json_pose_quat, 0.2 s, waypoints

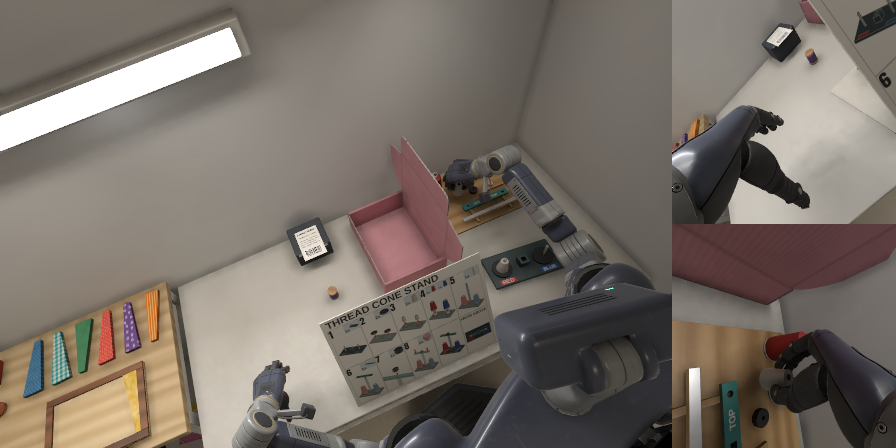R 613 -403 81, 17 -24 -96, 82 58 0, 19, tips 15 28 124, 24 63 125, 7 62 125, -10 40 59, -21 39 54. L 400 381 125, 0 0 -100, -90 43 0, 96, tips 15 12 123, 21 -106 124, 4 -106 125, -13 -107 122, -28 -104 102. Base. Camera 59 242 1151, 54 -20 -82, -56 -81 -18
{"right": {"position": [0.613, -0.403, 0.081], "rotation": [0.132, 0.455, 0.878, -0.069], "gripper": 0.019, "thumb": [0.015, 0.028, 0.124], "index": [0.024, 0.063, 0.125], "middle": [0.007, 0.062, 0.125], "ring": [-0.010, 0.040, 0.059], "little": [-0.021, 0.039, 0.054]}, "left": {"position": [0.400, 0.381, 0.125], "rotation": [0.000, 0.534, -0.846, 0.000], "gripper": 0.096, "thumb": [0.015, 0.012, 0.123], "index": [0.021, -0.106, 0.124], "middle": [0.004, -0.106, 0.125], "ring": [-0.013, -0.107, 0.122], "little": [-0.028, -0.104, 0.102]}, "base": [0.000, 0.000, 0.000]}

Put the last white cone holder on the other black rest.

{"right": {"position": [0.577, -0.403, 0.121], "rotation": [0.125, 0.536, 0.831, -0.081], "gripper": 0.005, "thumb": [0.016, 0.042, 0.121], "index": [0.023, 0.057, 0.123], "middle": [0.006, 0.055, 0.123], "ring": [-0.010, 0.041, 0.057], "little": [-0.021, 0.040, 0.052]}, "left": {"position": [0.401, 0.381, 0.125], "rotation": [-0.001, 0.540, -0.842, 0.000]}}
